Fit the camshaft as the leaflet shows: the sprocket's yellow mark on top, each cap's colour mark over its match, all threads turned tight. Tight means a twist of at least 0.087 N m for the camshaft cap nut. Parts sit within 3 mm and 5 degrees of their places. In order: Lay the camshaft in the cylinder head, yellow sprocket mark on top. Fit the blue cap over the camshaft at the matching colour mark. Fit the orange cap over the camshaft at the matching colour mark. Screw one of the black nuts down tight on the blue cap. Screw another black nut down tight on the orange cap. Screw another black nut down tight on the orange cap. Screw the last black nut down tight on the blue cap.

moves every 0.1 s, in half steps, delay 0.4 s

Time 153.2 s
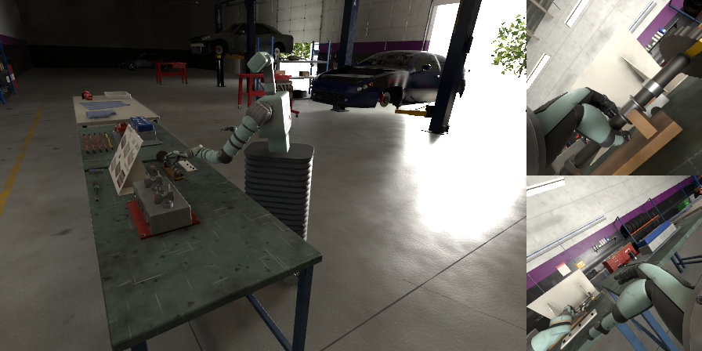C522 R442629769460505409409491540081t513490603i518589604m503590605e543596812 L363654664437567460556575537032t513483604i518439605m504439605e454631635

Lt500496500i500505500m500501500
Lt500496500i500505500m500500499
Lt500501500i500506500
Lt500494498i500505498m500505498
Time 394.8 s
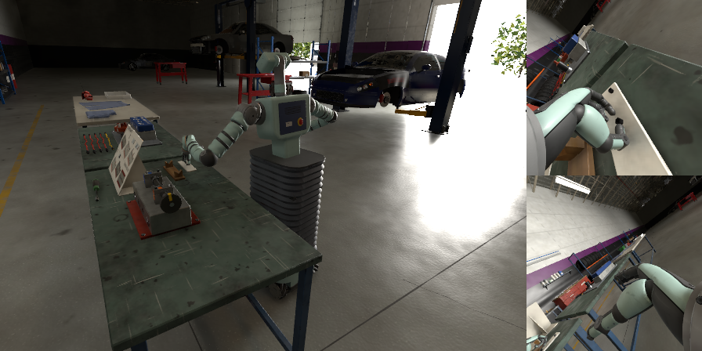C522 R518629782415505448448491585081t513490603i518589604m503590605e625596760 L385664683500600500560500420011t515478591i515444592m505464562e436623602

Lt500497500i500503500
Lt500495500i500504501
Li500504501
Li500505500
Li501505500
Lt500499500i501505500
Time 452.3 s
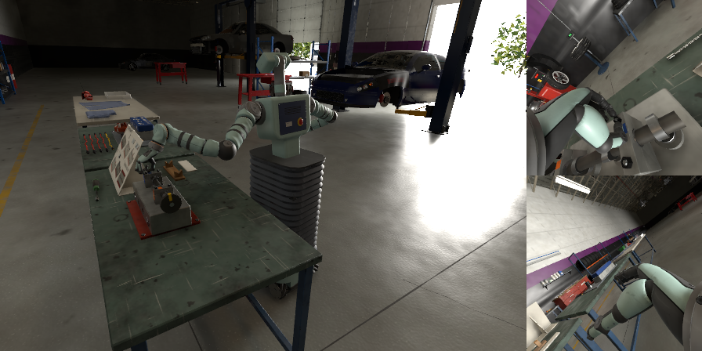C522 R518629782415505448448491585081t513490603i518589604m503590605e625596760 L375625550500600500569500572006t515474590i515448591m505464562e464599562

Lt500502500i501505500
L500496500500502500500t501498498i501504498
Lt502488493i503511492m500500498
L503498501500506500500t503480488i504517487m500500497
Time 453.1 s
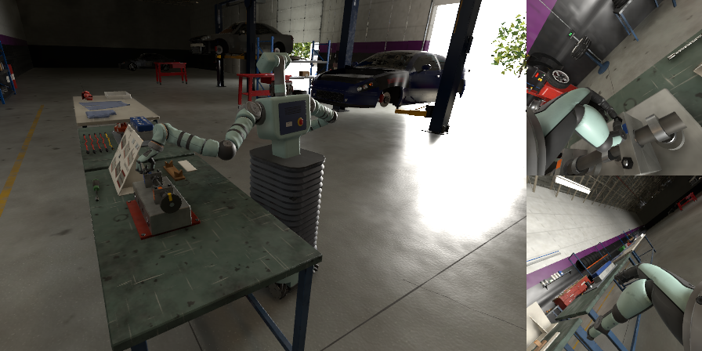C522 R518629782415505448448491585081t513490603i518589604m503590605e625596760 L375625550500600500569500572001t515471590i515452591m505464561e463599562

L498498501500556500500
L499498503501556502500m500500497
L499498503501554502500
L499498503500554500500e487504506
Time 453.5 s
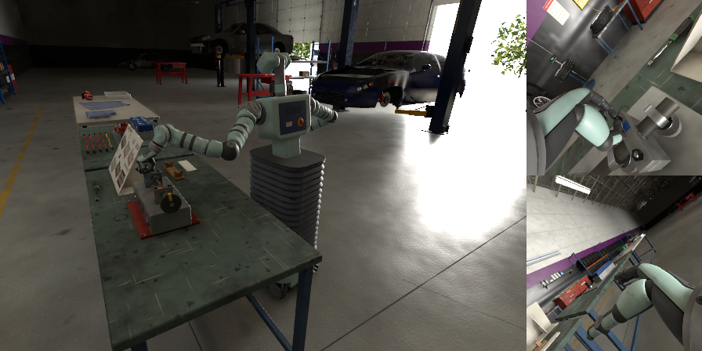C522 R518629782415505448448491585081t513490603i518589604m503590605e625596760 L375625550500600500589499546000t516470590i515452592m505463557e467599562

L499498503498556501500t500481487m500499498
L499498503498552501500
L499498504500532500500
L501498504500512500500
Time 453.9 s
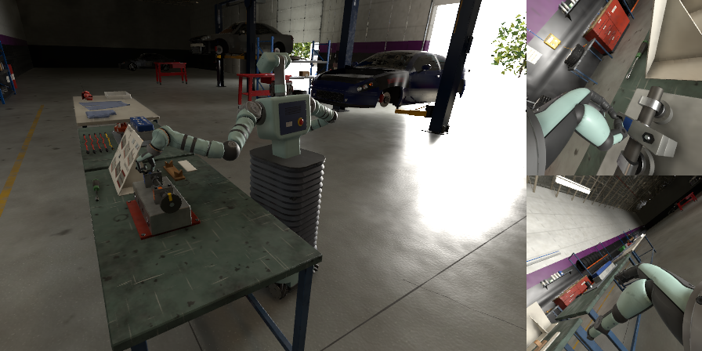C522 R518629782415505448448491585081t513490603i518589604m503590605e625596760 L375625549500600501600500506000t517470590i515452592m505463554e468599561

hold
hold
L501496502500500500500
hold
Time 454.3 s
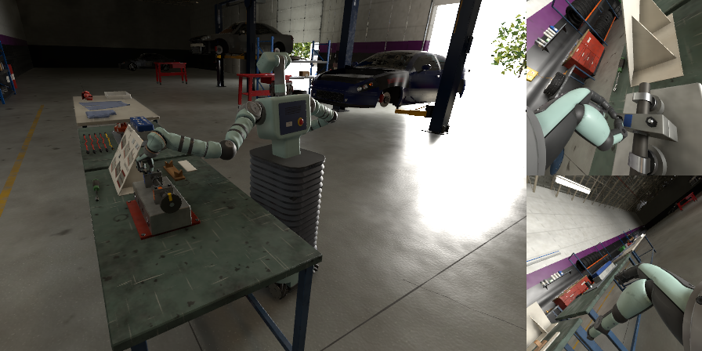C522 R518629782415505448448491585081t513490603i518589604m503590605e625596760 L374625549499600501597501476000t518470590i515452592m505462553e464599562

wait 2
Lt499488493i503513491
L501498504t500498499i501503499
L501498504497500499500t500501500i500499500
Lt500502500i500498500
L503498501499500498500t500502500i499497500
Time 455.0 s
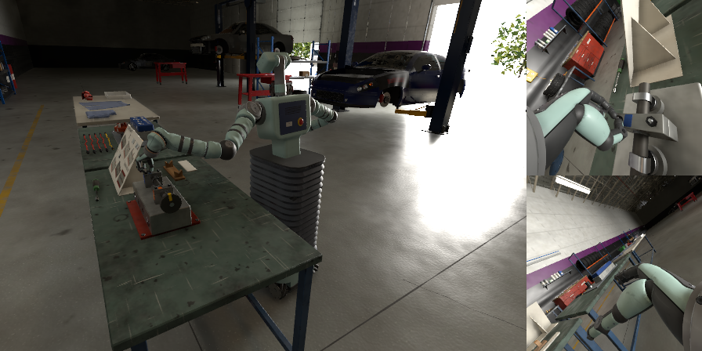C522 R518629782415505448448491585081t513490603i518589604m503590605e625596760 L374625549499600501597501476000t518470590i515452592m505462553e464599562

Lt500503500i499497500
Lt499506500i499494500m500501503
Lt498505500m500500505
Lm500500506
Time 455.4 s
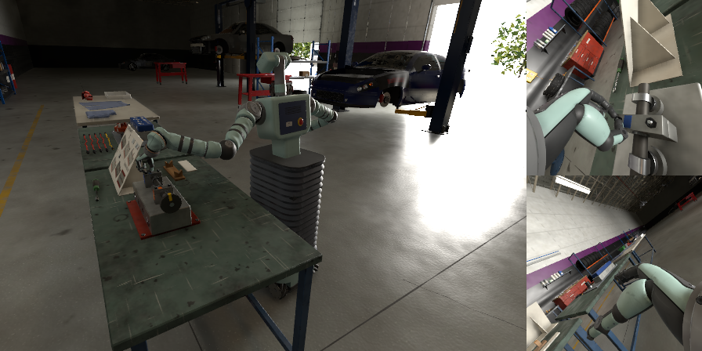C522 R518629782415505448448491585081t513490603i518589604m503590605e625596760 L374625550500600500597500476002t517471590i515450592m505462553e464599562

L500498500m500500505
Lt499500500m500500504
L502496499m500500503
L502492499
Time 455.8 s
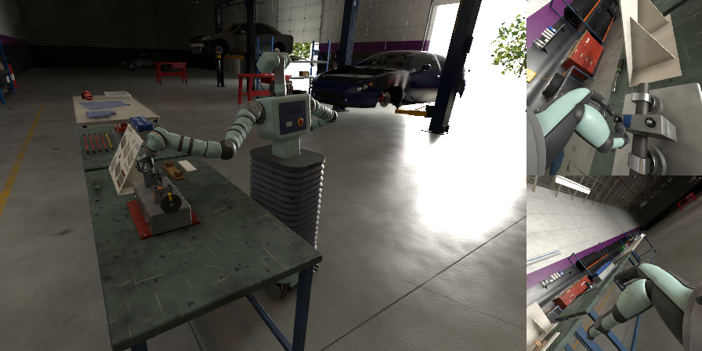C522 R518629782415505448448491585081t513490603i518589604m503590605e625596760 L375625550500600500597500476010t516477590i514445592m505463556e464599562

L502486499
L503482501m500500501
L501476502
L500474500
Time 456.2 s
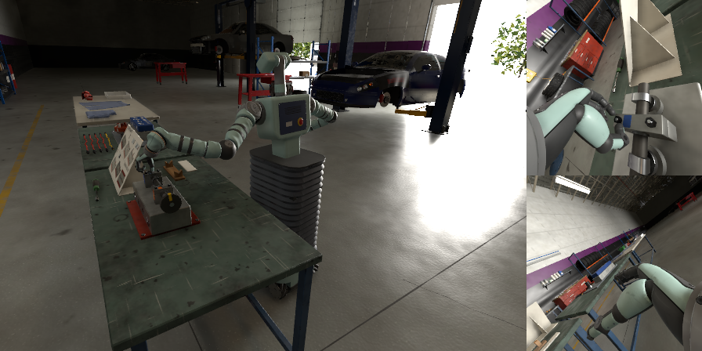C522 R518629782415505448448491585081t513490603i518589604m503590605e625596760 L374625550500600500597500476011t515477590i514444592m505463561e463599562

L502480499
L502488499
hold
hold
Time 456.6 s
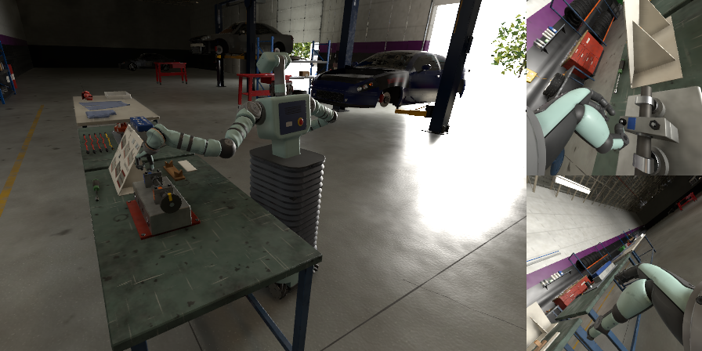C522 R518629782415505448448491585081t513490603i518589604m503590605e625596760 L374621550500600500597500476011t515477590i514444592m505463562e463597562

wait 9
L511482509497500503500t499506501i500495500
L524462517494500508500t498511502i499489500
L540442525488500516500t498513503i498485503
L551426534485500524500t499514506i499486506
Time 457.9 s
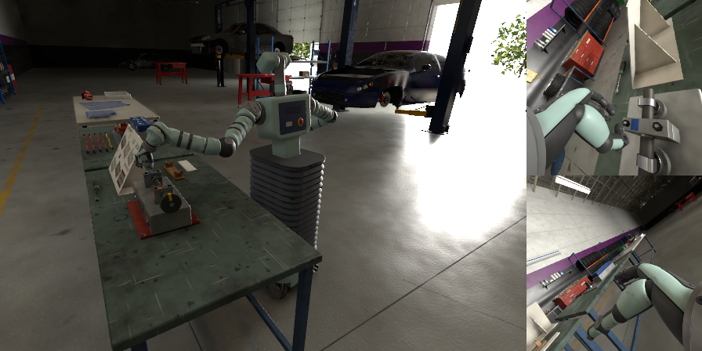C522 R518629782415505448448491585081t513490603i518589604m503590605e625596760 L374619550500600500597500476011t515477590i514444592m505463562e463595561

L557416541481500527500e565508492
L558412544479502528500t500506503e561506495
L558416542479502528500t500503501e556502497
L553424540481500525500e548504499
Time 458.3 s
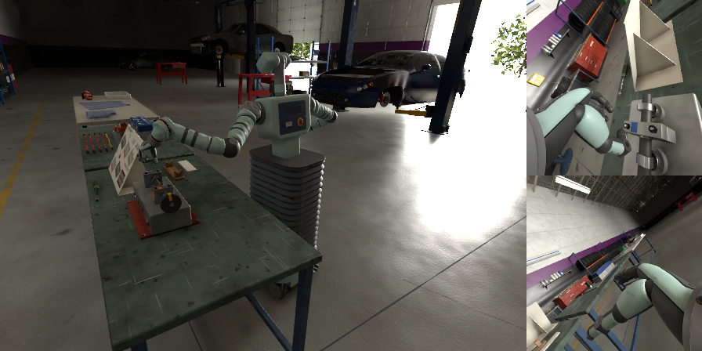C522 R518629782415506448448491585081t513490603i518589604m503590605e625596760 L379612553493600495597505476026t513486592i513433593m505463562e471595559

L541440531487500519500
L528458521492502513500
L513478508496502508500
L503492501499500503500
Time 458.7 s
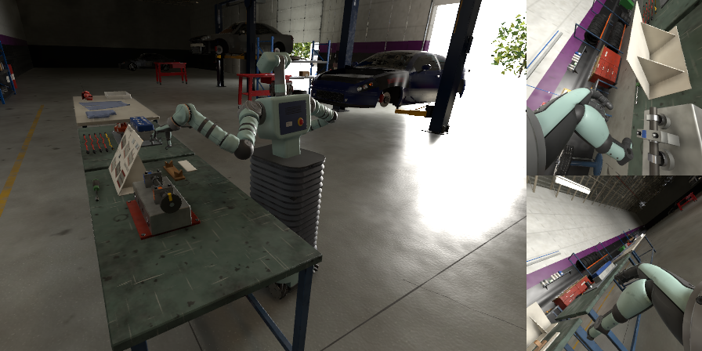C522 R518629782415505448448491585081t513490603i518589604m503590605e625596760 L391594562473594479594522473040t513496597i513425598m505463562e485597558

hold
L500498500
hold
hold
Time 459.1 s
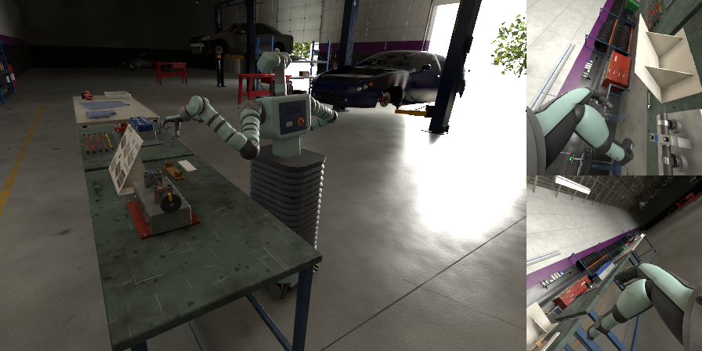C522 R518629782415505448448491585081t513490603i518589604m503590605e625596760 L397585566462588472591530471040t513497597i513425598m505463562e490597558

hold
hold
hold
hold
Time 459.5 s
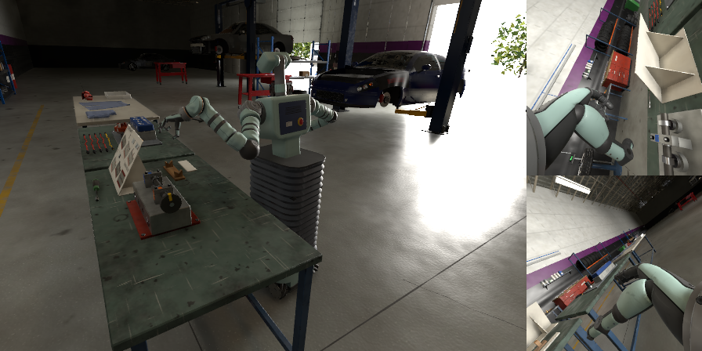C522 R518629782415505448448491585081t513490603i518589604m503590605e625596760 L397584567462588472591530471040t513497597i513425598m505463562e490597558

hold
hold
hold
hold
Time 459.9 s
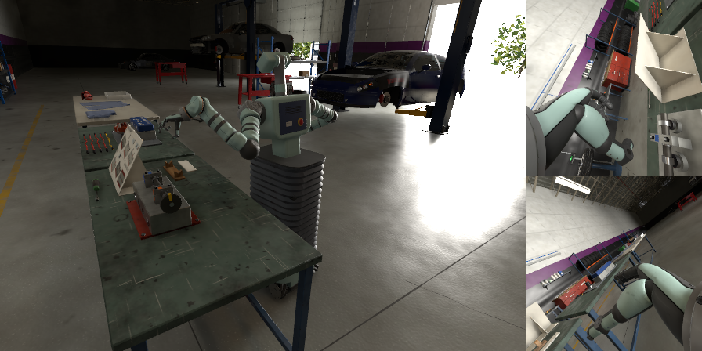C522 R518629782415505448448491585081t513490603i518589604m503590605e625596760 L397584566462588472591530471040t513497597i513425598m505463562e490597558

done
